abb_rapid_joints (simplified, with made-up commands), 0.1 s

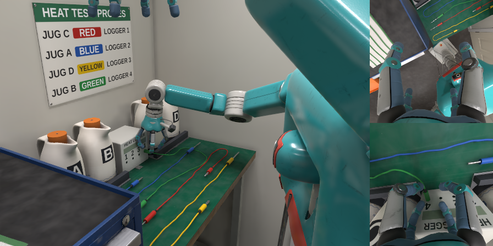R joints 40 52 -19 75 54 -96 -8, 538 -481 82, 13 -5 -99, 94 32 10, 47, tips 0 -29 123, 29 0 123, 0 32 123, -29 0 123. L joints 145 9 -114 22 -24 116 -45, 417 -37 543, 0 0 -100, 0 -100 0, 126, tips 0 73 123, 73 0 123, 0 -73 123, -73 0 123. Torso joints 412. Base. Camera 230 468 532, 18 -92 -34, -98 -19 0
T_ROB_R: MoveAbsJ [40.5,52.4,-18.7,74.8,53.5,-95.9,-8.1], v10, fine, tool0;
T_ROB_R: g_MoveTo 47.2;
T_ROB_R: Set_thumb [0.0,-29.0,122.9];
T_ROB_R: Set_index [28.9,0.0,123.0];
T_ROB_R: Set_middle [0.0,31.6,122.8];
T_ROB_R: Set_ring [-28.6,0.0,122.7];
T_ROB_L: MoveAbsJ [144.9,8.6,-114.0,21.7,-23.7,115.6,-45.0], v10, fine, tool0;
T_ROB_L: g_MoveTo 126.1;
T_ROB_L: Set_thumb [0.0,72.7,123.1];
T_ROB_L: Set_index [72.8,0.0,123.1];
T_ROB_L: Set_middle [0.0,-72.8,123.1];
T_ROB_L: Set_ring [-72.8,0.0,123.1];
Set_torso [412.3];
Set_base [0.0,0.0,0.0];

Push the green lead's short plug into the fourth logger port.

T_ROB_R: MoveAbsJ [41.4,50.3,-18.9,75.6,51.1,-98.4,2.0], v100, fine, tool0;
T_ROB_R: g_MoveTo 44.9;
T_ROB_R: Set_thumb [0.0,-28.9,123.1];
T_ROB_R: Set_index [29.1,0.0,122.9];
T_ROB_R: Set_middle [0.0,28.9,123.0];
T_ROB_R: Set_ring [-29.6,0.0,123.1];
T_ROB_L: MoveAbsJ [144.9,8.7,-114.0,21.7,-23.7,115.6,-45.0], v10, fine, tool0;
